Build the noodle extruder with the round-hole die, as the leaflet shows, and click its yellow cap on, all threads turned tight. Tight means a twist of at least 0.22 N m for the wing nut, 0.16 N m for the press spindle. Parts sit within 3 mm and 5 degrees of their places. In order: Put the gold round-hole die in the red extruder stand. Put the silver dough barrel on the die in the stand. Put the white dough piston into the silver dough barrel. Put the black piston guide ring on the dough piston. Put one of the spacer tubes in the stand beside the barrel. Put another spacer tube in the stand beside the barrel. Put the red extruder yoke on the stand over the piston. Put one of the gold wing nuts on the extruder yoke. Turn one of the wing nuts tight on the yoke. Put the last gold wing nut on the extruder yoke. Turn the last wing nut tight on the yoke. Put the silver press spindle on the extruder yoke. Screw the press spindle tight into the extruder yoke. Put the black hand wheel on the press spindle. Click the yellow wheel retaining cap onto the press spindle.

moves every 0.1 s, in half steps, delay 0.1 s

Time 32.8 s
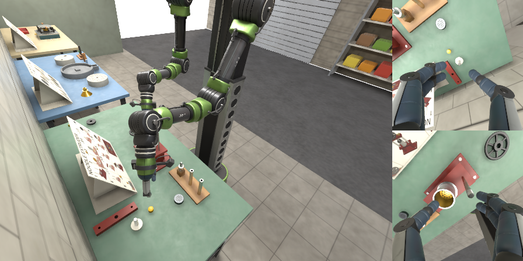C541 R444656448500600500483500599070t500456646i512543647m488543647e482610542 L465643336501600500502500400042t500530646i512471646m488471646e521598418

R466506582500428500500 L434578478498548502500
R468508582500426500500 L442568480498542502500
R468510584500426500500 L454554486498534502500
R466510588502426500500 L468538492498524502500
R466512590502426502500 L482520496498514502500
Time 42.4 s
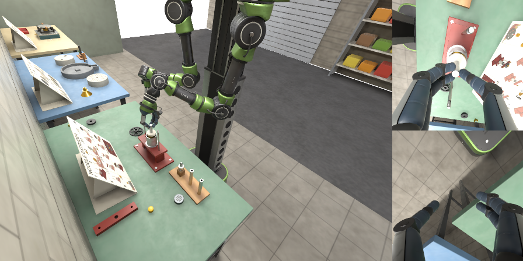C541 R418691572500600500503500400070t500456646i512543647m488543647e500627527 L450653434500600500436500423006t500511645i512488646m488488646e541629452

L502500500
L502504500
L500508500
L502510500
L502510500
L502512500
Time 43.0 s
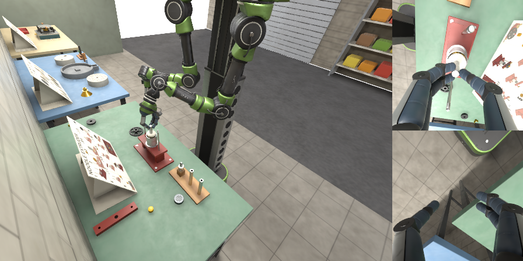C541 R418691572500600500503500400070t500456646i512543647m488543647e500627527 L449655434500600500436500423006t500511645i512488646m488488646e541629452

L502512500
L502514500
L502512500
L502512500
L504512500
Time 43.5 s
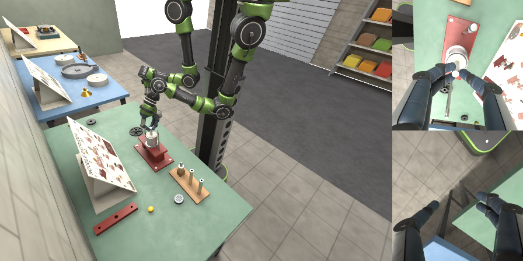C541 R418691572500600500503500400070t500456646i512543647m488543647e500627527 L449658434500600500436500423006t500511645i512488646m488488646e542630452

L504512500
L502512502
L502512502
L502512502
L502512500
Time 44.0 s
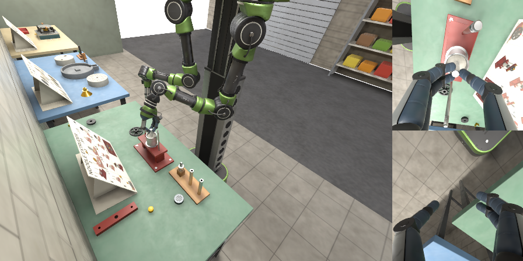C541 R418691572500600500503500400070t500456646i512543647m488543647e500627527 L449661434500600500436500423006t500511645i512488646m488488646e543630452

L502512500
L502512500
L502512500
L502512500
L502514500
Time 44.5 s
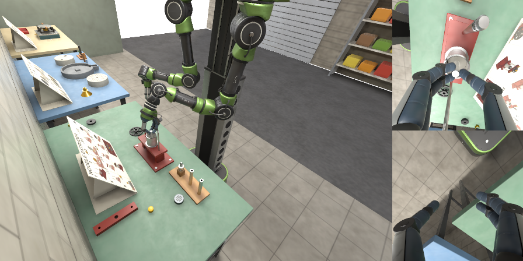C541 R418691572500600500503500400070t500456646i512543647m488543647e500627527 L449664434500600500436500423006t500511645i512488646m488488646e544630452

L502514500
L504512500
L504508502
hold
hold
